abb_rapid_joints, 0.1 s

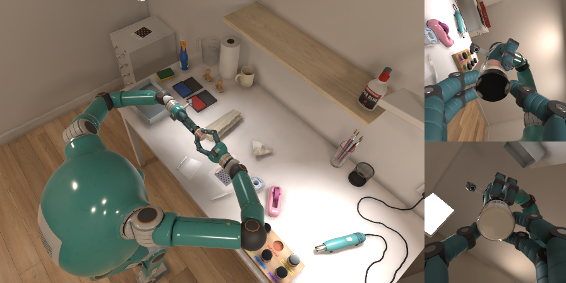R joints 104 75 -93 112 32 37 -84, 466 -11 260, -1 100 0, -71 -1 -71, 25, tips 0 -22 144, 12 27 147, -12 12 144. L joints 57 59 -27 111 -41 42 -87, 470 33 255, 1 -100 -2, -34 -2 94, 33, tips 0 24 145, 12 -26 146, -12 -26 146. Torso joints 402. Base. Camera 7 -601 1305, 38 42 -82, 77 -64 3
T_ROB_R: MoveAbsJ [103.9,75.2,-93.3,112.1,31.6,37.3,-83.8], vmax, fine, tool0;
T_ROB_R: g_MoveTo 24.7;
T_ROB_R: Set_thumb [0.0,-22.0,144.3];
T_ROB_R: Set_index [11.5,27.1,146.8];
T_ROB_R: Set_middle [-11.5,12.4,143.9];
T_ROB_L: MoveAbsJ [56.9,58.9,-27.1,110.8,-40.5,42.5,-86.7], vmax, fine, tool0;
T_ROB_L: g_MoveTo 32.7;
T_ROB_L: Set_thumb [0.0,23.6,144.5];
T_ROB_L: Set_index [11.5,-25.9,146.0];
T_ROB_L: Set_middle [-11.5,-26.4,146.0];
Set_torso [401.8];
Set_base [0.0,0.0,0.0];

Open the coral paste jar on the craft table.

T_ROB_R: MoveAbsJ [103.5,75.1,-93.2,111.7,31.6,37.0,-84.5], vmax, fine, tool0;
T_ROB_R: g_MoveTo 27.8;
T_ROB_R: Set_thumb [0.0,-24.0,144.3];
T_ROB_R: Set_index [11.5,29.1,146.9];
T_ROB_R: Set_middle [-11.5,15.4,143.9];
T_ROB_L: MoveAbsJ [56.7,58.5,-26.7,110.9,-39.7,42.9,-86.8], vmax, fine, tool0;
T_ROB_L: g_MoveTo 17.9;
T_ROB_L: Set_thumb [0.0,-5.2,131.4];
T_ROB_L: Set_index [11.5,1.3,137.0];
T_ROB_L: Set_middle [-11.5,0.7,136.0];
Set_base [0.0,-0.1,0.0];
